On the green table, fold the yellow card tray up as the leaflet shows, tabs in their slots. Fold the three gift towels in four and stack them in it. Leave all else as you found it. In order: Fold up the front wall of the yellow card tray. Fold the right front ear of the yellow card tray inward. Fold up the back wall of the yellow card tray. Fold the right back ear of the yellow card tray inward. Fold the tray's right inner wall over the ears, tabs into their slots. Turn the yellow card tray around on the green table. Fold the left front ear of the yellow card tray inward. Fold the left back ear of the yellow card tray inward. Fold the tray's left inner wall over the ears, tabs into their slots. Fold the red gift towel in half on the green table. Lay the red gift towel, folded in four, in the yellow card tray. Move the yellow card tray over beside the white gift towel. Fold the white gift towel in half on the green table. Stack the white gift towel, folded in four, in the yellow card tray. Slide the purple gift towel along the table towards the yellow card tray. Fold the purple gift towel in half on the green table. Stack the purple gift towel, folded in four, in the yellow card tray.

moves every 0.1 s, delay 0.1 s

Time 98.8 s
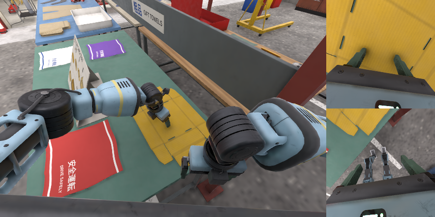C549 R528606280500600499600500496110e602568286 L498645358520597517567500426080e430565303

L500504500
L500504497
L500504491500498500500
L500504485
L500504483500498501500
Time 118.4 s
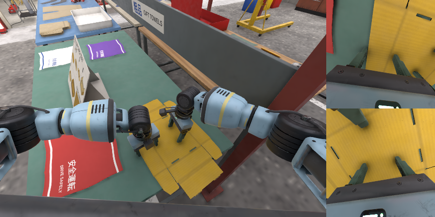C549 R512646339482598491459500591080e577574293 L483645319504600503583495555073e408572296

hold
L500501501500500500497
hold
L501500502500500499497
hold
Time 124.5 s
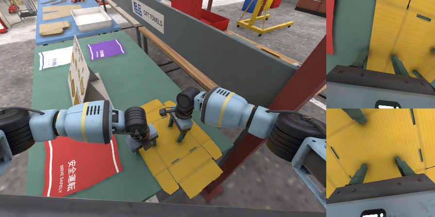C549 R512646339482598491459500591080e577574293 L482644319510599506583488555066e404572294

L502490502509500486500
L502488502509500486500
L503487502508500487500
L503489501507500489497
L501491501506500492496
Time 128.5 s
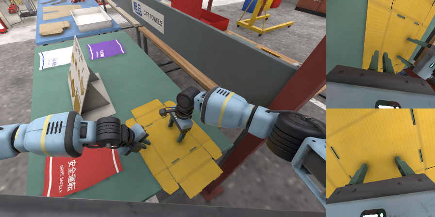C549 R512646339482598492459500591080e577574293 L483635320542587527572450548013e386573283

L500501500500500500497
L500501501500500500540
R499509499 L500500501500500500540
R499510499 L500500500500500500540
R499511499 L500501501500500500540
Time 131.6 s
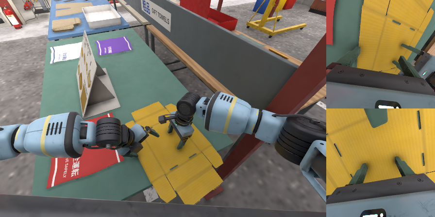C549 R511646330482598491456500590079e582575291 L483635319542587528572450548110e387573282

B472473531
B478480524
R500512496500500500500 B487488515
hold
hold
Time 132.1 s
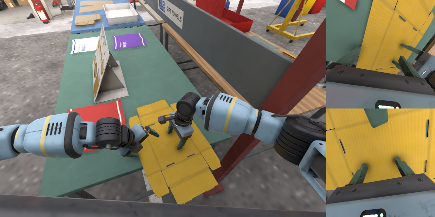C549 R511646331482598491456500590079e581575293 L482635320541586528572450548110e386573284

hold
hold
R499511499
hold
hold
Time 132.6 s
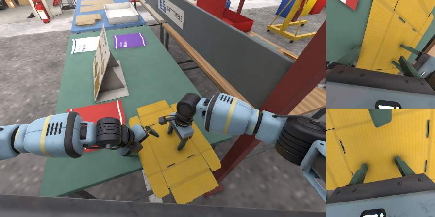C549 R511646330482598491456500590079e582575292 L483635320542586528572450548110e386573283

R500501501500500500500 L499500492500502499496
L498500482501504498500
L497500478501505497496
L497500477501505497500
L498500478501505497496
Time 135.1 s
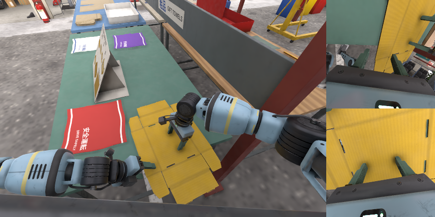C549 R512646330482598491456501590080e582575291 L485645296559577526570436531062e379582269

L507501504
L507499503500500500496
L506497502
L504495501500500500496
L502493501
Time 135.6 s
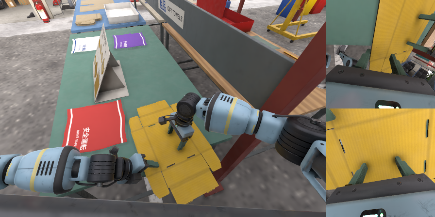C549 R512646330482598491456501590080e582575291 L489644298559577526570436531051e382583271

L502491501500500500496
L502490502
L503490502
L504491502
L505491503
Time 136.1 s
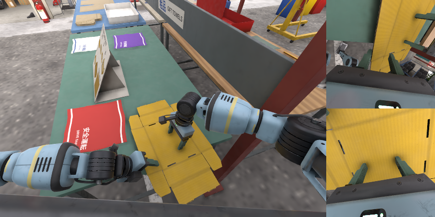C549 R512645330483598491456500590080e583575292 L489640298558577526570437532047e382582273

L506490503
L507490504501500499497
L507491505
L508491505
L508492505
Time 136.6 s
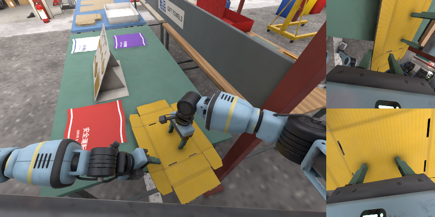C549 R512645331483598491456500590080e583575292 L491636299558577526571437532046e383581275

L506494504
hold
hold
hold
hold
R498505498
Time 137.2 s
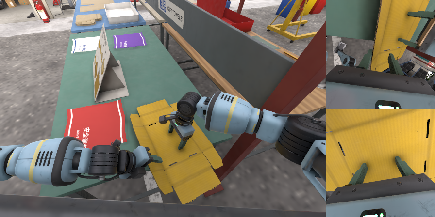C549 R512645330483598491456500590080e583575292 L492634299558577526570437532046e384581276

R498507498
R498509498
hold
R498509498
hold
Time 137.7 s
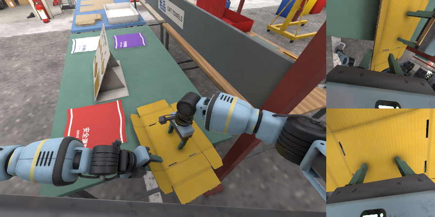C549 R512646330483598491456500590080e582575292 L493634300558577526570436532045e384581276

hold
R498509498
hold
hold
L500497505500500500497e500495504
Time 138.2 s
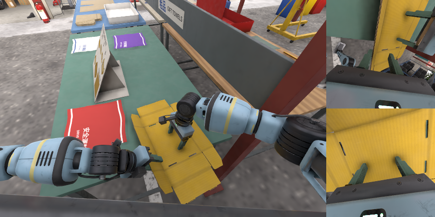C549 R512646331483598491456500590080e582575292 L493634300559577526570436531045e384581276

L499495508500499500496e500493505
L499494511
L499495511501499500497
L500495512501499500500
L500496512
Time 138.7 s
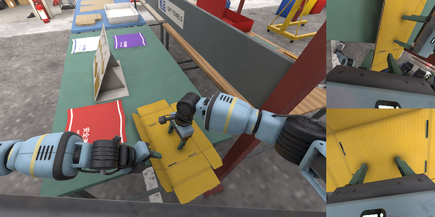C549 R512646331483598491456500590080e582575292 L492632303558577527570436533040e384579278

L500497512
L500497512500499499496
R499510497 L501497513
L501498513501500500497
L501498513
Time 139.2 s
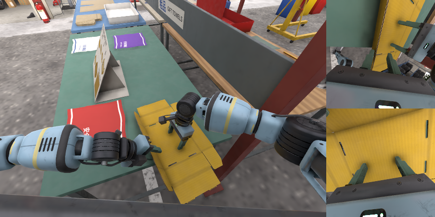C549 R512646331483598491456500590080e582575292 L492631308558577527569436533034e385577280

L501499513501499500497
L501499513
L502499512
L503499512
L503499513
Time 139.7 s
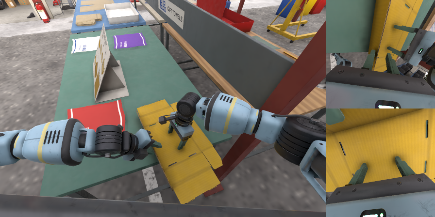C549 R512646331483598491456500590080e582575292 L493630313558577527569436533032e386576282

L503500513
L504500511
L506500509
L508501508
L509503507
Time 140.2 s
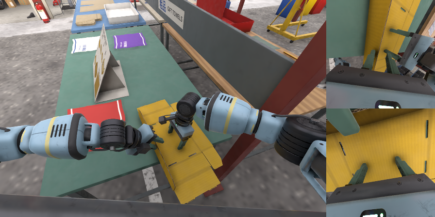C549 R512646331483598491456500590080e582575292 L495630318558577528569436533032e389575284

L509504505
L509505504
L508506504
L505505503
L502503502
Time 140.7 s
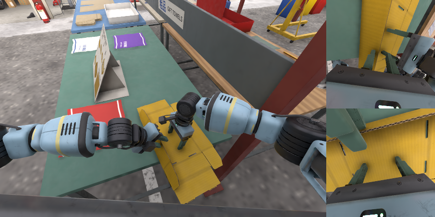C549 R512646331483598491456500590080e582575292 L499631320558577528569436533031e393577286

hold
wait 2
L496500499
L491498497500501500500
L489498496
L488499496e489493496
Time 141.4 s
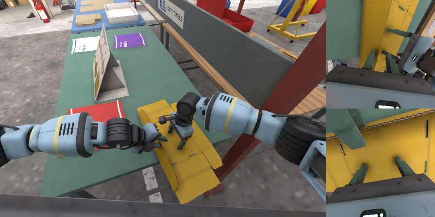C549 R512646331483598491456500590080e582575292 L498630319558577528569436533031e391576285

L488500495
L488500495
L489500495
L490500496
L494500497
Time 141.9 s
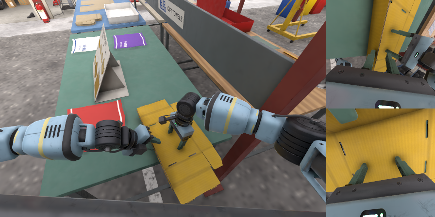C549 R512646331483598491456500590080e582575292 L491630317558577527570436532031e386573282

hold
L500501501
L500501501
hold
hold
L500501502
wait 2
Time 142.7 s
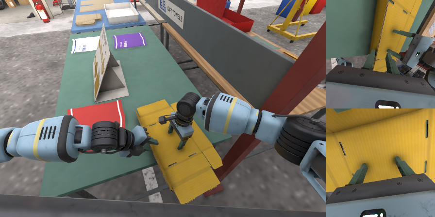C549 R512646331483598491456500590080e582575292 L490630316558577527570436532031e384573281

hold
L503501505
L507501509500500499500
L509501510
L508502510
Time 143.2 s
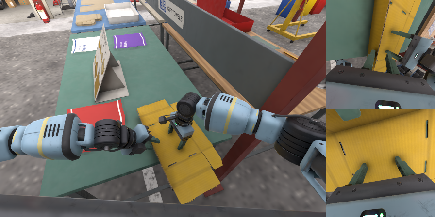C549 R512646331483598491456500590080e582575292 L492630318559576527569435532031e385573282

L507503511
L506503512
L507503511
L508504510
L508506508
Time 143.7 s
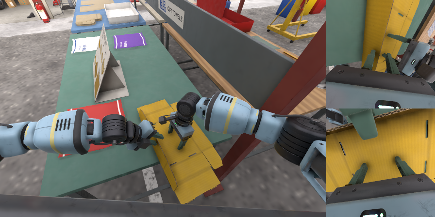C549 R512646331483598491456500590080e582575292 L495631323559576527569436533031e390574285

L510507506
L509509505
L508510504
L508512504
L506512503
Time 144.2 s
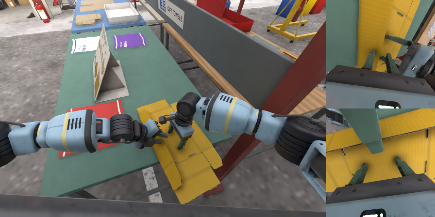C549 R512646331483598491456500590080e582575292 L499634326559576527569435532031e395576287

L505511503
hold
L503509502
hold
hold
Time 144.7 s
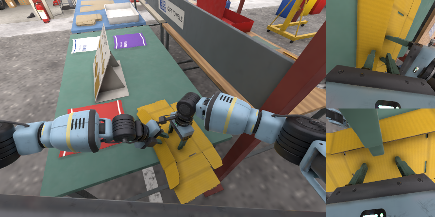C549 R512646331483598491456500590080e582575292 L500635327559576527569435532031e396577288

hold
hold
hold
L498500499
L494493498500499500500
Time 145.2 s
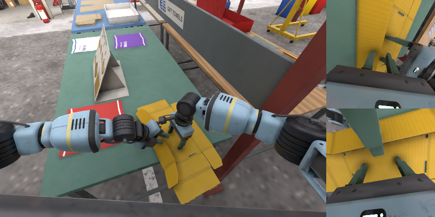C549 R512646331483598491456500590080e582575292 L500635327559576527569435532031e396577288

R499510497 L490489497
L488488498500500500504
L488487499499500501500
L490488500498500503507
L493489501497500505500e499484507
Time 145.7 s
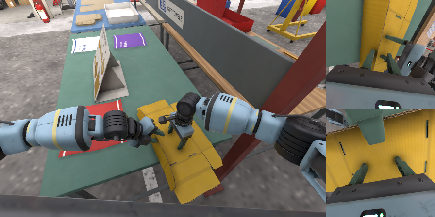C549 R512646331483598491456500590080e582575292 L495629325557578527570437534042e391573286

L495489500497500506508
L496488500497500506500
L496490501497500506500
L498494501
hold
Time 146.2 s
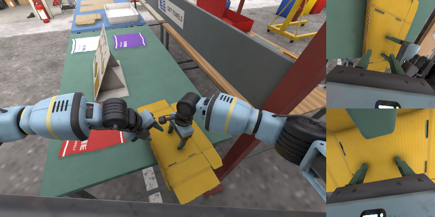C549 R512646330483598491456500590080e582575292 L492623325548584523576446536050e392566290

hold
hold
L496501491501505503487
L492502481503509505475
L491502477504511505500
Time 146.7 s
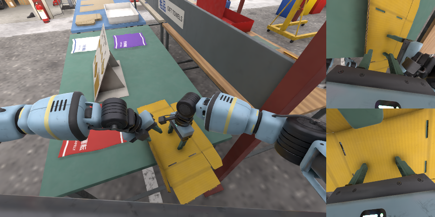C549 R512646330483598491456500590080e582575292 L491622322547586522580448532038e391565290

L492502477504511506482
L494501479504511506500
L495502480503511506487
L497502482503511505500
L499503482504511505500
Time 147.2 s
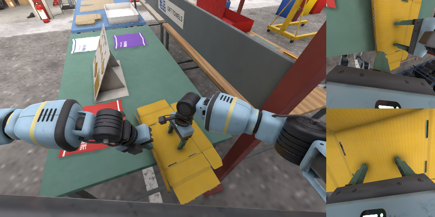C549 R512646330483598491456500590080e582575292 L487623310542589519589456511000e388563289

L501503483504512505500
L502502484503512505500
L503503483502512505500e508495507
L504503483502511505500
L505504483503511505500
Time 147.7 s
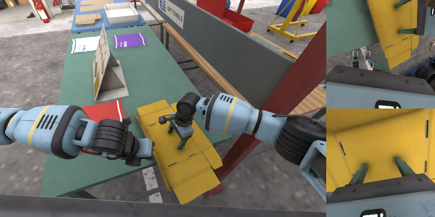C549 R512646330483598491456500590080e582575292 L488624300537591516593464487000e391562290

L505504483503512504500
L504505483502512504500
L505505484502512504500
L505506485503512505500
L505506485503512505500
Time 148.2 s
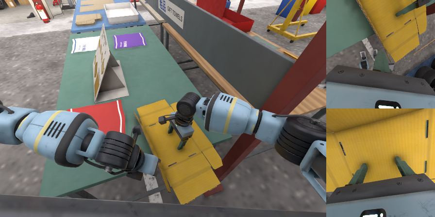C549 R512646330483598491456500590080e582575292 L491627291533593513590473465000e396562294

L504507486502512504500
L503508488503511504500
L503509490503511505500
L504510491502512505500
L504512494502511504500
